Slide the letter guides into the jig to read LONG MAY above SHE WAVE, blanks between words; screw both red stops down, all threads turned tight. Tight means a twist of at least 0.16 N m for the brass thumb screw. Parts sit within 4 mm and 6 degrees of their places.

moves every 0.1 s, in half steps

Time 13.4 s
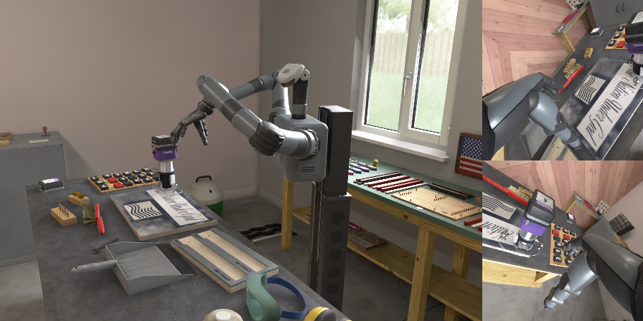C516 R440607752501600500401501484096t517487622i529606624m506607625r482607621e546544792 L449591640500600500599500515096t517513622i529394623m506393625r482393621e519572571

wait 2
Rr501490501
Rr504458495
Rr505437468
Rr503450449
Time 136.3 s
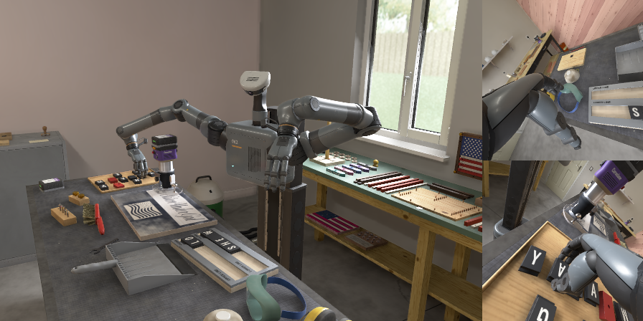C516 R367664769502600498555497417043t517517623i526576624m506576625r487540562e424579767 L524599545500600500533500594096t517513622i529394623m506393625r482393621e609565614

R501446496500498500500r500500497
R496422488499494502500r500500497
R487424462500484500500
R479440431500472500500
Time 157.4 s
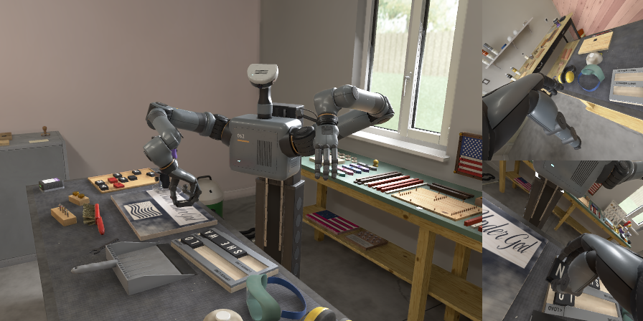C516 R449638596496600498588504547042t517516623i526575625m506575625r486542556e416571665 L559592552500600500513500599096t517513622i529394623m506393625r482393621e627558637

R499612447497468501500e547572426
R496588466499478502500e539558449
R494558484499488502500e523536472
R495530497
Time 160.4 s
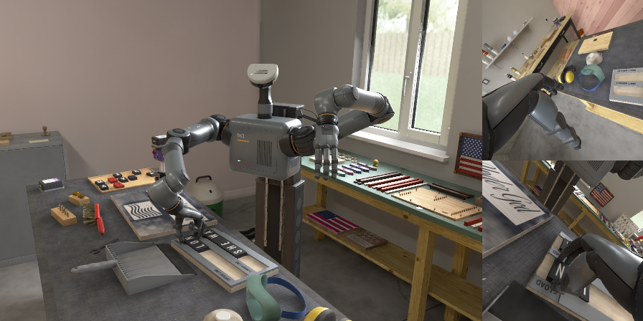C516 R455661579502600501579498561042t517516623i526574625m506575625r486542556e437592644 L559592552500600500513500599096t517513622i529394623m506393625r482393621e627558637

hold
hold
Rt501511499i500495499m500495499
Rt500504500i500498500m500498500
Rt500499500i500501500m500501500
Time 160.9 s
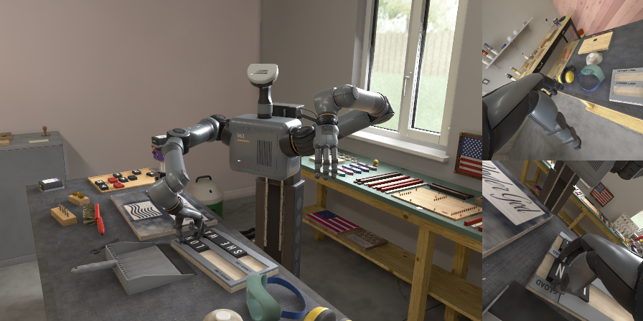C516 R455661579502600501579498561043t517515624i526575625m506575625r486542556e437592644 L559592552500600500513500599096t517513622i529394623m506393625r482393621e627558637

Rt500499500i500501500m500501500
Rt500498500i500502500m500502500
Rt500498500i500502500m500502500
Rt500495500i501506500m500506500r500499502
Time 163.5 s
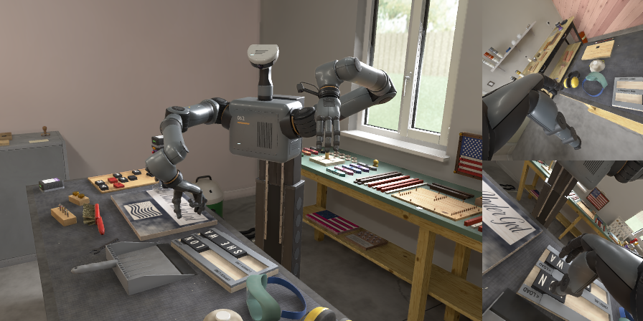C516 R455637579502600501579498561054t517511624i527582625m506582625r487540566e436569645 L559570552500600500513500599096t517513622i529394623m506393625r482393621e627538636

R499458502e500460500 L499458502e500460500
R499460502e500460500 L500460500e500460500
R500462500e501460498 L500462500e500460500
R500462500e503462499 L500462500e502460501
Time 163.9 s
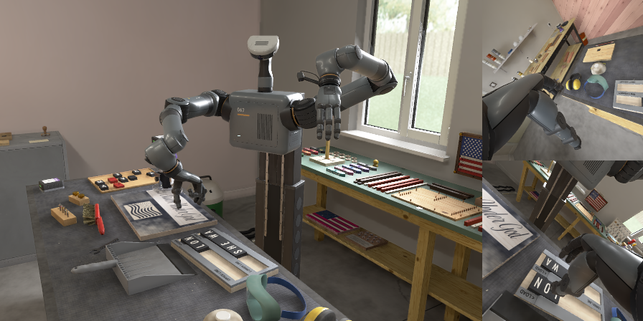C516 R455629579502600501579498561054t517511624i527582625m506582625r487540566e436560645 L558561552500600500513500599096t517513622i529394623m506393625r482393621e627529636

R500460500e501460498 L502460501e502460501
R500466500e503462499 L502466501e501458503
R500476500e504470498 L500476500e501462503
hold
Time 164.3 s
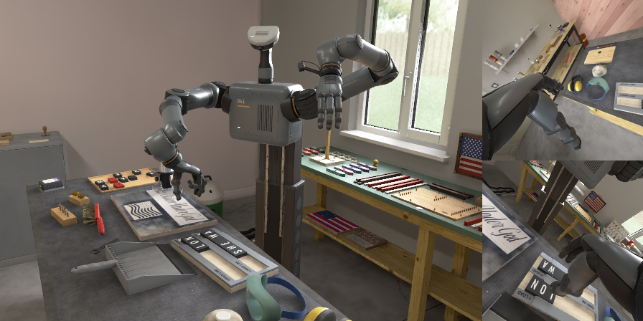C516 R455622579502600501579498561054t517511624i527582625m506582625r487540566e437552644 L559554552500600500513500599096t517513622i529394623m506393625r482393621e627520637

hold
R500500500
hold
L499498502
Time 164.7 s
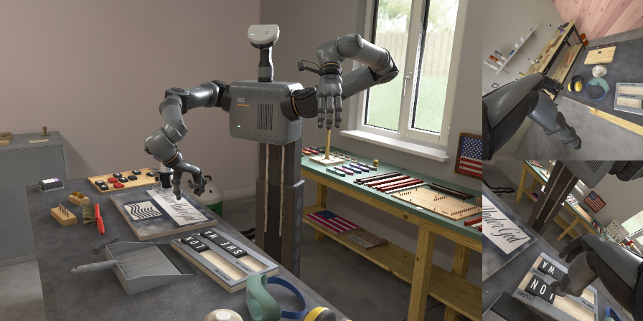C516 R455622579502600501579498561054t517511624i527582625m506582625r487540566e437552644 L559554552500600500513500599096t517513622i529394623m506393625r482393621e627520637

R501498503
R498498506500502500500
R498498513500508500500
R494494537500526500500
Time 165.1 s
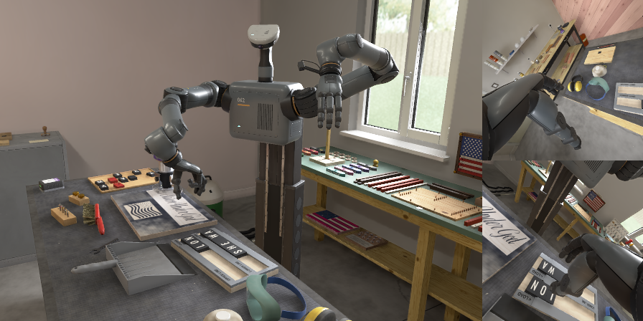C516 R455621580502600501580498560054t517511624i527582625m506582625r487540566e434551646 L559554552500600500513500599096t517513622i529394623m506393625r482393621e627520637

R488490564500544500500
R473488590500560500500e386448617
R462488607501570498500e396442638
R449488613501576498500e413444656
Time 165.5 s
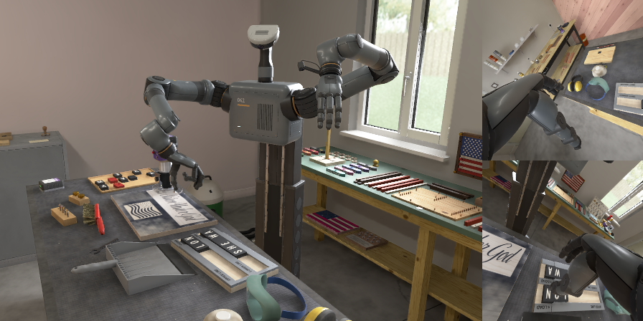C516 R450620597501600500597499522054t517511624i527582625m506582625r487540566e412541669 L558554552500600500513500599096t517513622i529394623m506393625r482393621e627520636

R439490610501578498500e436450664
R430492605499578497500e459458670
R422492599499576497500e481468665
R415492595501574498500e501478661
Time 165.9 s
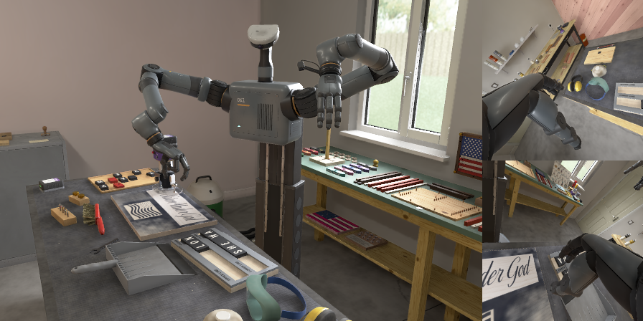C516 R436618619502600499594498466054t517511624i527582625m506582625r487540566e402532704 L558554552500600500513500599096t517513622i529394623m506393625r482393621e627520636

R410494592501576498500e517490655
R406492587500576500500e532494646
R405492586502576501500
R404492583502578501500
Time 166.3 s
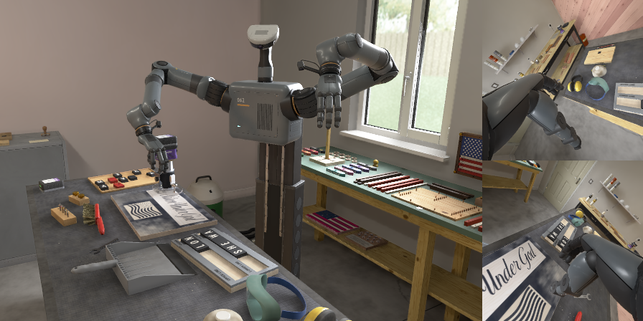C516 R416616638502600498560498420054t517511624i527582625m506582625r487540566e408531736 L558554552500600500513500599096t517513622i529394623m506393625r482393621e627520636

R404492580502580501500
R402490579500582500500
R400490578500582500500
R401490576502584501500
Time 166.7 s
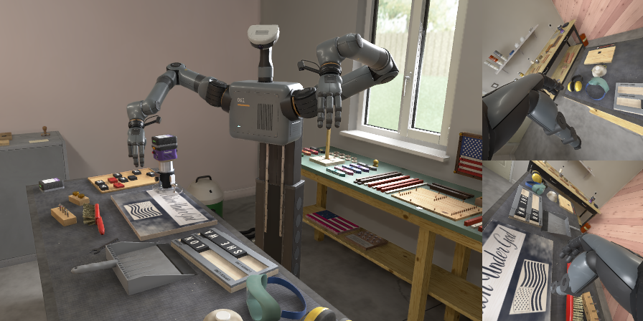C516 R395614655501600498504498400054t517511624i527582625m506582625r487540566e422533757 L559554552500600500513500599096t517513622i529394623m506393625r482393621e627520636

R401490576502586501500e551494543
R404490576500586500500e541496532
R404490576500590500500e533500527
R406496577502592501500e517504514
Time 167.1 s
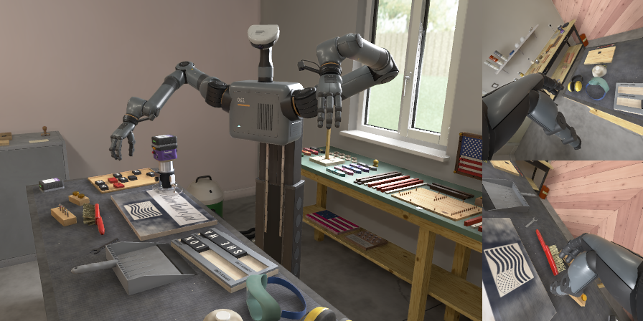C516 R374612671500600498443498418054t517511624i527582625m506582625r487540566e431532765 L559554552500600500513500599096t517513622i529394623m506393625r482393621e627520636

R407502578502592501500e506510509
R409516579501594503500
R412532578501598503500
R415552581502598501500
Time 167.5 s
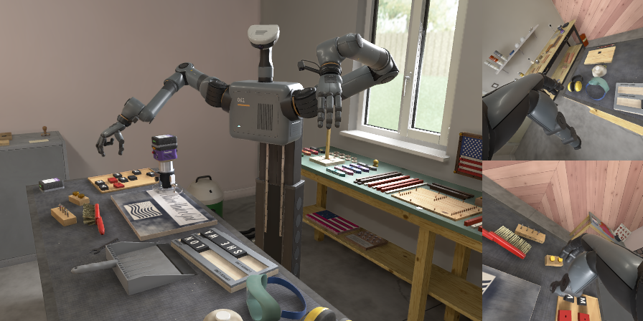C516 R356615688499600499404499473054t517511624i527582625m506582625r487540566e429534764 L559554552500600500513500599096t517513622i529394623m506393625r482393621e627520636

R419568583502598501500
R424584586502600501500
R430594588503600502500
R441604588503594502500
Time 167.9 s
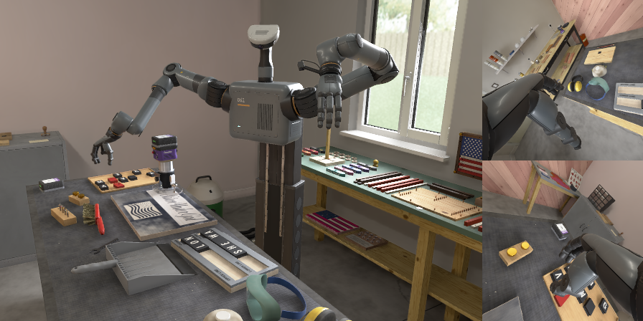C516 R340632706499600500410499544054t517511624i527582625m506582625r487540566e416534751 L559554552500600500513500599096t517513622i529394623m506393625r482393621e627520637

R452610586502586501500e432534404
R468604573502570501500e446550419
R485594555503550499500e461554433
R493566532502528501500
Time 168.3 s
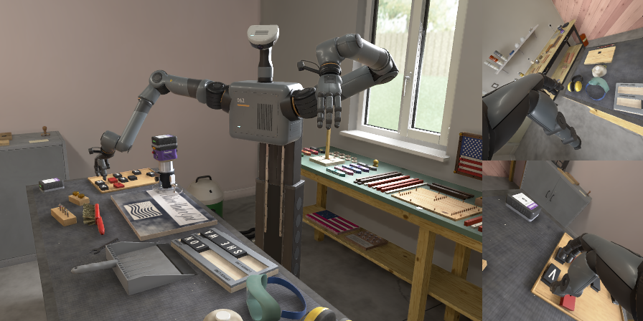C516 R333652721499600501441499581054t517512624i527582625m506582625r487540566e404543734 L558554552500600500513500599096t517513622i529394623m506393625r482393621e627520637

R499538516502512501500
R502516504500504500500
R503506499
hold
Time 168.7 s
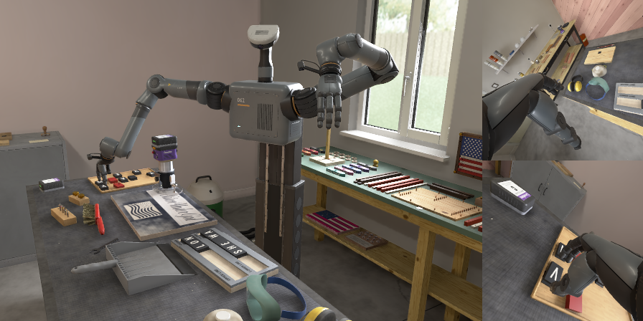C516 R332659725499600502449498586054t517512624i527582625m506582625r487540566e403546731 L558554552500600500513500599096t517513622i529394623m506393625r482393621e627520636

hold
hold
R498508499501500498500
R499514497
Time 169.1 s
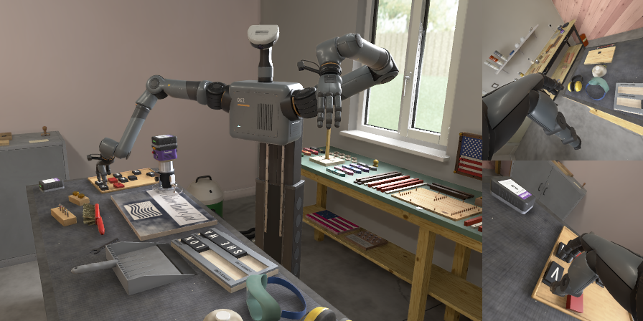C516 R332660725500600502449498586054t517512624i527582625m506582625r487540566e402547730 L558554552500600500513500599096t517513622i529394623m506393625r482393621e627520636

R501518498
R502520501
R500520500
R500516500
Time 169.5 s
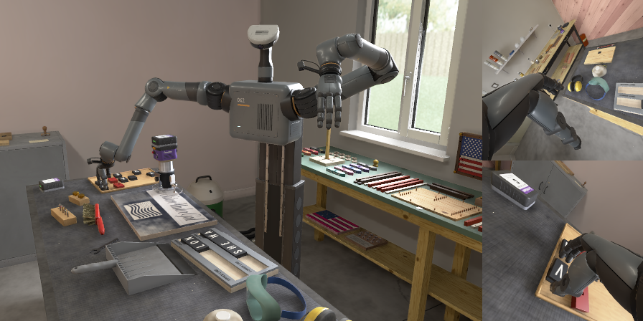C516 R332665724500600502449498586054t517512624i527582625m506582625r487540566e402550728 L558554552500600500513500599096t517513622i529394623m506393625r482393621e627520636

hold
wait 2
R500500500
Rt500503500i500497500m500497500
Rt500505500i499492500m500495500
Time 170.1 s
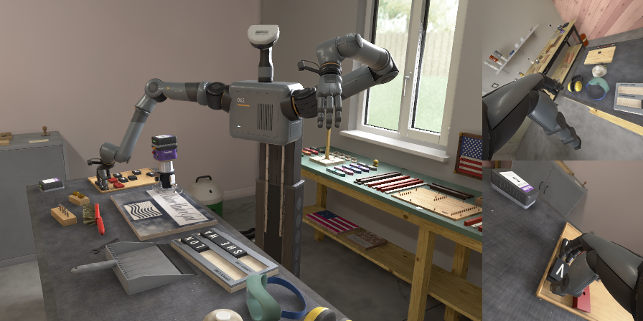C516 R332665724500600502449498586053t517512624i527581625m506582625r487540566e401550727 L559554552500600500513500599096t517513622i529394623m506393625r482393621e627520636

Rt500505500i500495500m500495500
Rt500504500i499495500m500494500
Rt500499500i500499500m500494500
Rt500503499i500498499m500498499
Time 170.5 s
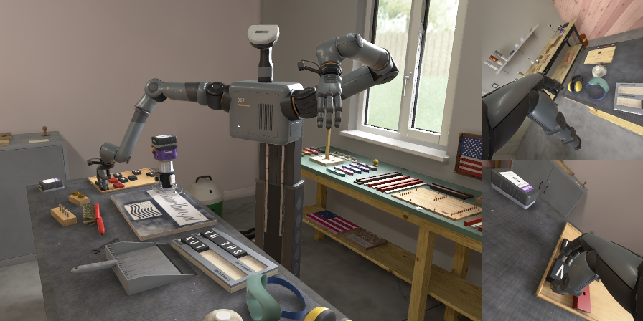C516 R332665724500600502449498586045t516514624i526576625m506576625r487540566e401550727 L559554552500600500513500599096t517513622i529394623m506393625r482393621e627520636

Rt501509499i500496499m500498499r500500498
Rt501515498i500494499m500497498r500500497
R500498500m500495498r500500497
R500488500t501513498i499492499m500493498r500500497
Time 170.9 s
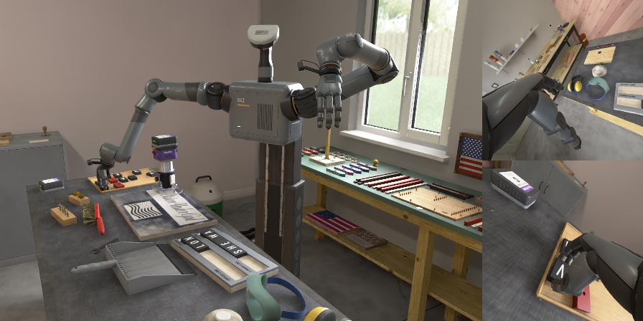C516 R332665724500600502449498586043t517517623i526576624m506577624r487540563e401550727 L558554552500600500513500599096t517513622i529394623m506393625r482393621e627520636

R500472500r500500497
R502442497502498501500r500500497
R502414489500492500500r500500497
R505400467500474500500
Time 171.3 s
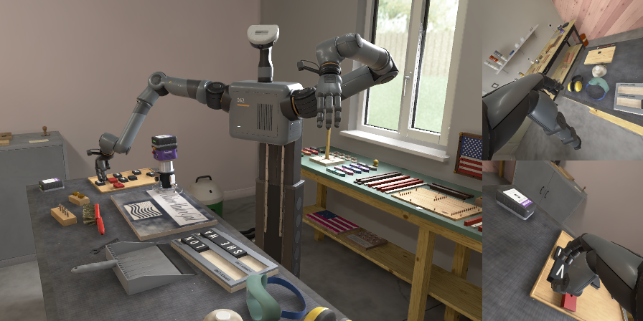C516 R332651722500600502444498583043t517516623i526575625m506576624r487540559e404543734 L558554552500600500513500599096t517513622i529394623m506393625r482393621e627520636

R509402443501454498500r500501498
R514416418499436497500
R519430402498420499500
R526446395498414499500r500501499
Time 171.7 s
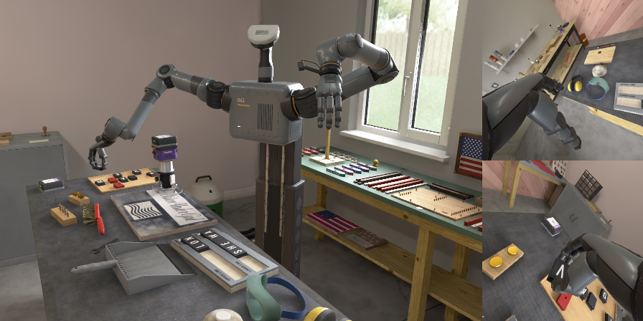C516 R336634704499600502411498546043t517516623i526575625m506576624r487541558e411535745 L559554552500600500513500599096t517513622i529394623m506393625r482393621e627520636

R533456392498412499500
R542464393499410497500
R550470396499408497500
R559478400499408497500
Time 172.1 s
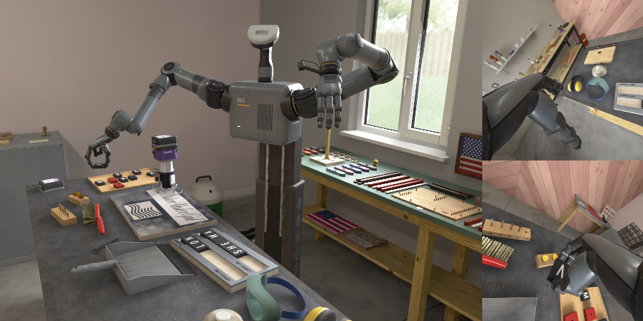C516 R345626682499600501402500481043t517516623i526575625m506576624r487542557e416533750 L559554552500600500513500599096t517513622i529394623m506393625r482393621e627520636

R569488404499410497500
R580498409499410497500
R585506415499412497500
R589512420499414497500
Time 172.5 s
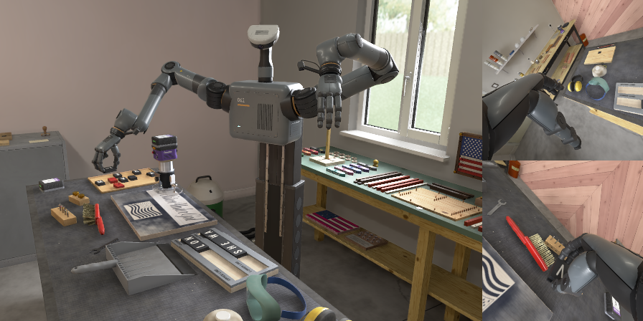C516 R362625663500600502434501425043t517516623i526575625m506576624r487542557e416532750 L559554552500600500513500599096t517513622i529394623m506393625r482393621e627520636

R596518424499416497500
R600526429501418498500
R603530432501418498500
R603530436501418498500
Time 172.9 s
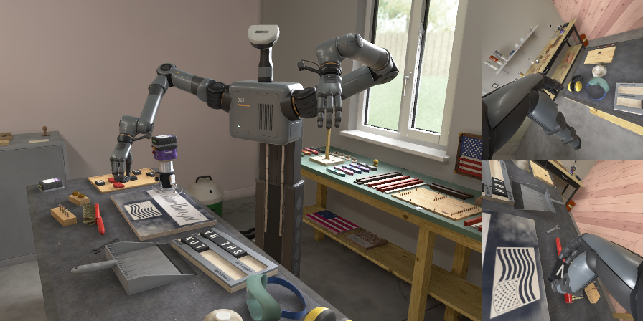C516 R384631648500600501489501401043t517516623i526575625m506576624r487542557e411534744 L559554552500600500513500599096t517513622i529394623m506393625r482393621e627520636

R604530437501420498500e466508439
R605532440503420499500
R603530439502418501500
R605534443503418499500
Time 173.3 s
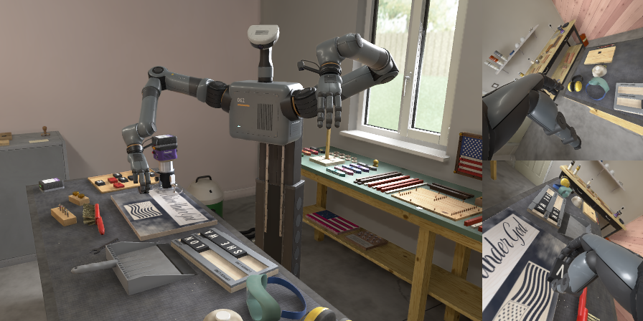C516 R406637636498600502547503412043t517516623i526575625m506576624r487542557e404537729 L559554552500600500513500599096t517513622i529394623m506393625r482393621e627520636

R604530442502418501500
R602528441502416501500
R603524439500416500500e488540389
R603520439500416500500e499542379
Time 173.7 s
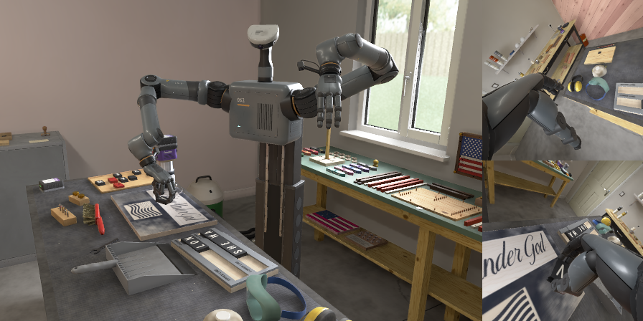C516 R425643625497600502586504448043t517516623i526575625m506576624r487542557e399545707 L558554552500600500513500599096t517513622i529394623m506393625r482393621e627520637

R603516436500412500500e513542376
R601516438500412500500e527544369 Le501506498
R600516437499412502500e544544366 Le501502498
R596524439499414502500e559546371
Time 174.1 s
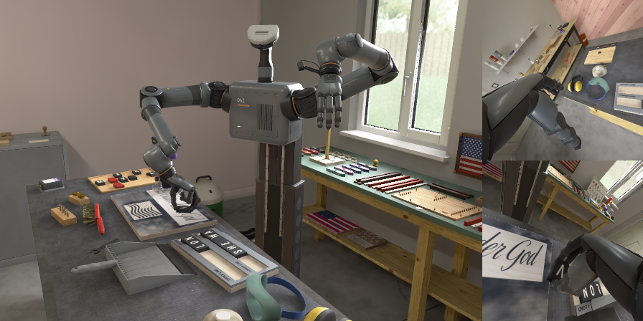C516 R449647610496600499598504519043t517516623i526575625m506576624r487542557e405554680 L558554552500600500513500599096t517513622i529394623m506393625r482393621e628520636

R587536445499420502500e574550378
R570544456499436502500
R551544467499454502500
R528536483499474502500
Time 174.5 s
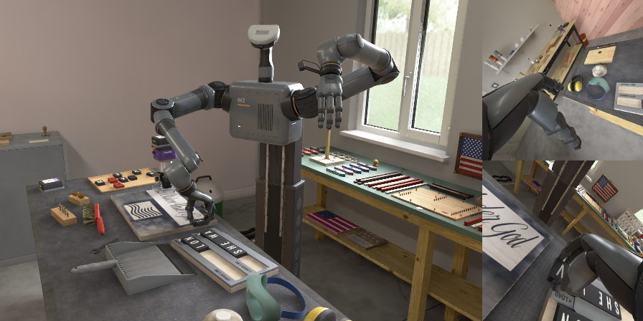C516 R463656601497600497581504559043t517516623i526575625m506576624r487542557e420564659 L559554552500600500513500599096t517513622i529394623m506393625r482393621e628520636

R512524493497488501500
R500512500
hold
R500500500
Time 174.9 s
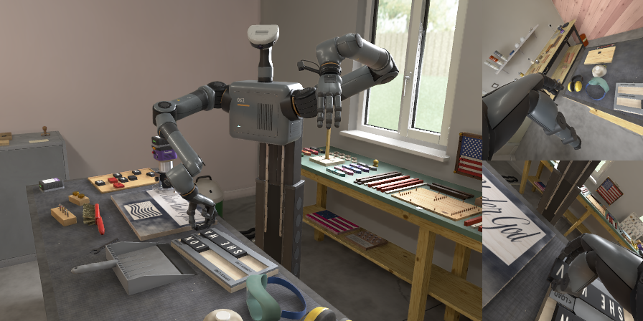C516 R463658600497600496579505561043t517516623i526575625m506576624r487542557e422567657 L558554552500600500513500599096t517513622i529394623m506393625r482393621e628520636

hold
hold
hold
hold
hold
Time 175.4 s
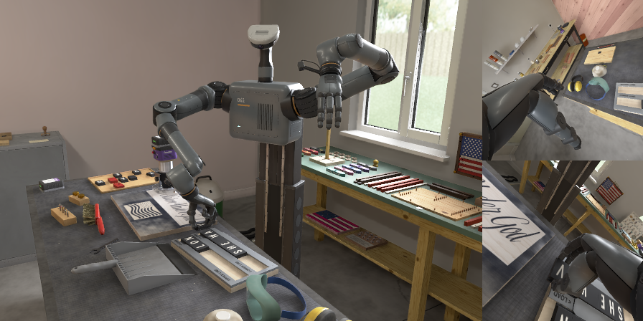C516 R464658600497600496579505561043t517516623i526575625m506576624r487542557e422567657 L559554552500600500513500599096t517513622i529394623m506393625r482393621e628520636

hold
R502506497
R505512496
R505512496
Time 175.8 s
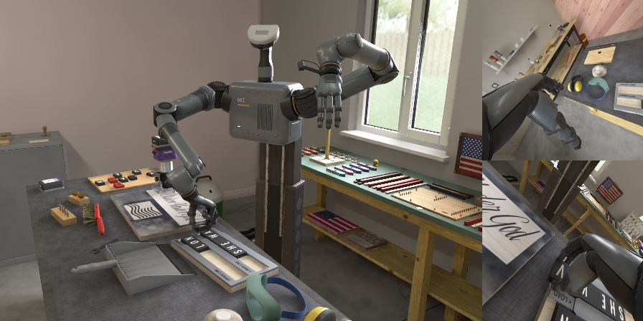C516 R464660600497600496579505561043t517516623i526575625m506576624r487542557e423568656 L559554552500600500513500599096t517513622i529394623m506393625r482393621e628520636

R502508497
R506502499
R510500499501500498500
R509500497506500494500
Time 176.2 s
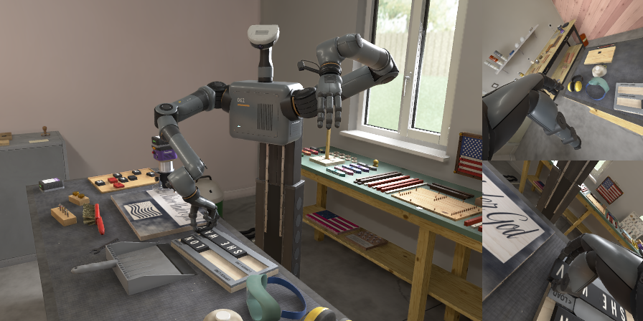C516 R465661599497600496579505561043t517516623i526575625m506576624r487542557e424569656 L558554552500600500513500599096t517513622i529394623m506393625r482393621e628520636

R503504492509500489500
R507504486507500490500
R511502481
R513500480
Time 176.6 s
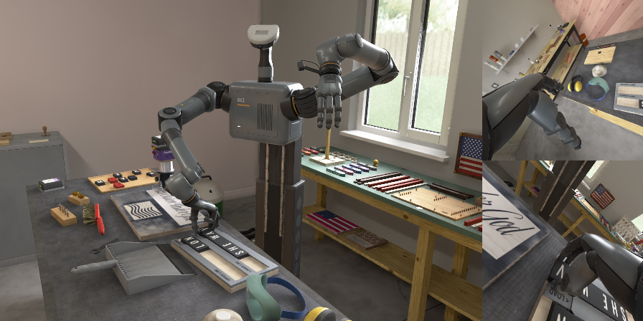C516 R467661597503600501579497561043t517516623i526575625m506576624r487542557e429573653 L558554552500600500513500599096t517513622i529394623m506393625r482393621e628520636

R515498481e524500482
R515498481500500500500e526498479
R515500481
R509502487
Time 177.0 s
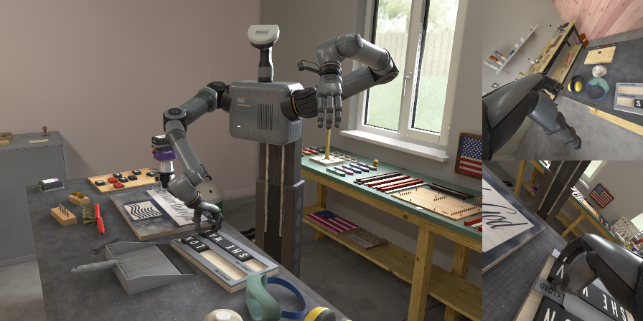C516 R470661593503600501579497561043t517516623i526575625m506576624r487542557e434573649 L559554552500600500513500599096t517513622i529394623m506393625r482393621e628520636

hold
hold
R500500500
hold
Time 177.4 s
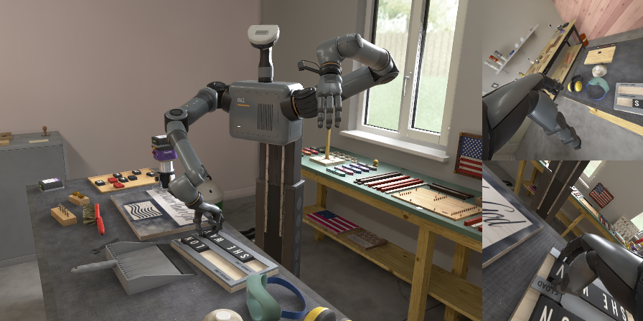C516 R471661592503600501579497561043t517516623i526575625m506576624r487542557e435573649 L559554552500600500513500599096t517513622i529394623m506393625r482393621e628520636

hold
Rt501510499i500495499m500495499r500501499
Rt500503500i500498500m500498500r500501500
Rt500499500i500501500m500501500r500499500
Rt500499500i500501500r500499501
Rt500498500i500502500m500502500
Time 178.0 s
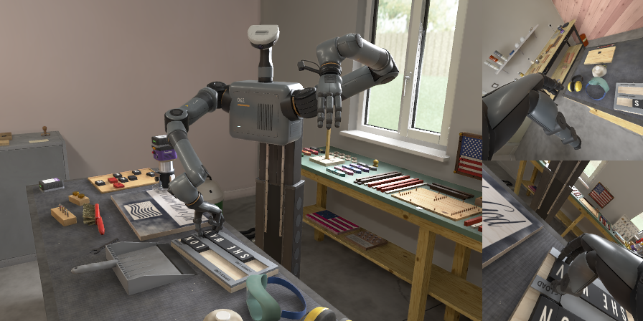C516 R471661592503600501579497561045t517515623i526576625m506577625r487542557e435573649 L559554552500600500513500599096t517513622i529394623m506393625r482393621e628520636

Rt500498500i500502500m500503500
Rt500496500i500504500m500504500
Rt500495500
Ri500502500
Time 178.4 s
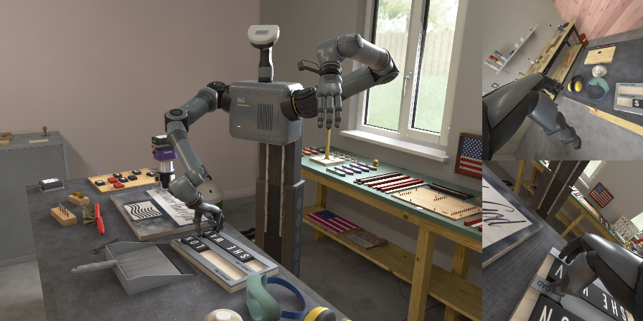C516 R471661592503600501579497561052t516512623i527579625m506580625r487542557e435573649 L559554552500600500513500599096t517513622i529394623m506393625r482393621e628520636

Rt500499500
hold
R499492502
R499478502
R496446502500504500500t500501500i500501500m500501500r500499503
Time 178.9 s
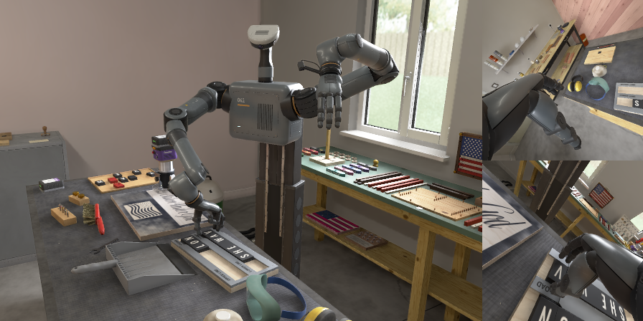C516 R471660592503600501579497561054t516510623i527580625m506581625r487542557e434572649 L559554552500600500513500599096t517513622i529394623m506393625r482393621e628520636

R490416508500510500500r500499505
R470404528500524500500t500501500i500501500r500499506e422434544
R446408548500542500500i500501500r500500505e401426581
R424420567501562498500r500500504e392426616
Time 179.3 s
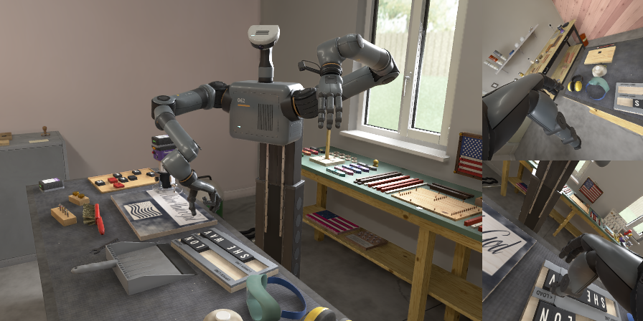C516 R466643595502600500586498550055t517511623i527581625m506582625r487540563e418559659 L559554552500600500513500599096t517513622i529394623m506393625r482393621e628520636

R408432581501576498500 Le499496502
R400450585501580498500t500501500
R400462582501578498500r500500501
R400470582501578498500
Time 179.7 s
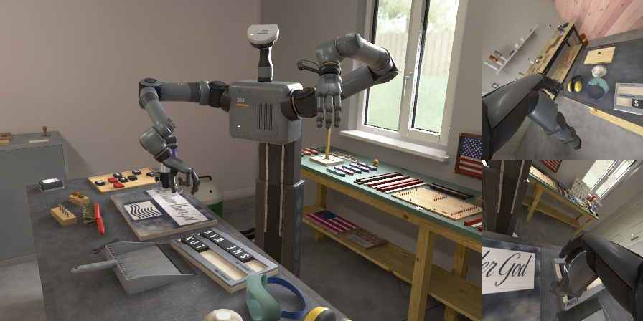C516 R444629614502600499599498490054t517511623i527582625m506582625r487540566e401545692 L558554552500600500513500599096t517513622i529394623m506393625r482393621e627520636

R399470579501578498500
R399470579503576499500
R399470579503576499500
R397468578500576500500
